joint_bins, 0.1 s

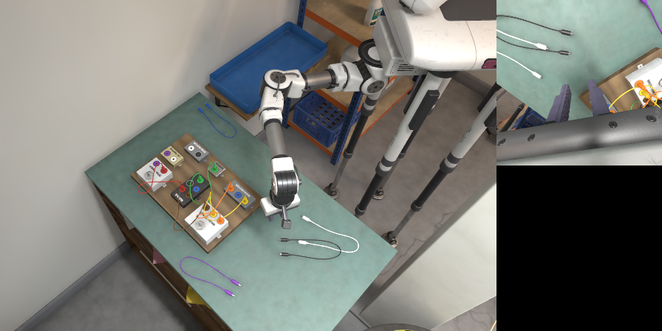R joints -9 99 -91 85 -83 93 -13, 596 444 183, 3 -5 -100, 95 31 1, 28. Torso joints 686. Base. Camera 741 1018 1385, -5 -54 -84, -100 5 2

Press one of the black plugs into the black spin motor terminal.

124 129 125 132 124 129 108 66 128 128 128 128
